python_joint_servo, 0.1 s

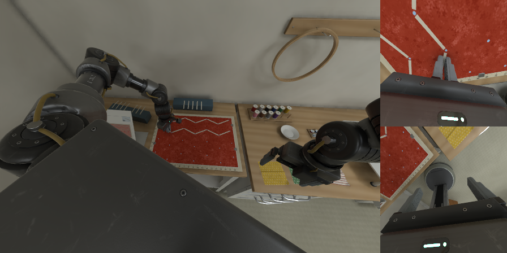R joints 107 24 -93 141 -80 12 -151, 354 -155 1108, 0 0 -100, 0 -100 0, 110. L joints 78 53 -121 104 -52 -16 49, 409 390 826, 0 0 -100, -100 -3 0, 6. Torso joints 836. Base. Head 32 56. Camera 110 37 1520, 47 30 -83, 53 -85 0
right.servo_j([1.868, 0.410, -1.627, 2.467, -1.394, 0.217, -2.644])
right.gripper.move(0.110)
left.servo_j([1.367, 0.925, -2.114, 1.821, -0.905, -0.277, 0.863])
left.gripper.move(0.006)
torso.move(0.836)
base.move(0.000, 0.000, 0.000)
head.move(0.558, 0.978)

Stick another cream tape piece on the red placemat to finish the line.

left.gripper.move(0.014)
